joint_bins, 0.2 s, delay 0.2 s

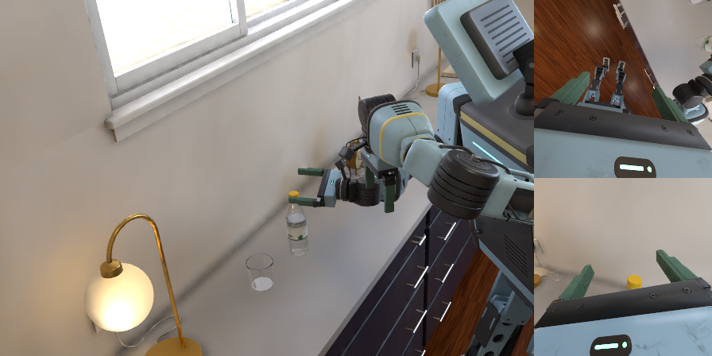R joints 13 49 -22 126 138 70 64, 480 -411 259, 88 -48 2, -47 -84 26, 110. L joints 123 4 -87 92 -68 93 -91, 360 -60 393, 0 0 -100, 0 -100 0, 110. Torso joints 504. Camera 777 1030 1079, -13 -87 -47, -97 20 -11

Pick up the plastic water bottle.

128 120 124 132 132 149 134 255 128 128 128 128 128 128 128 255 128
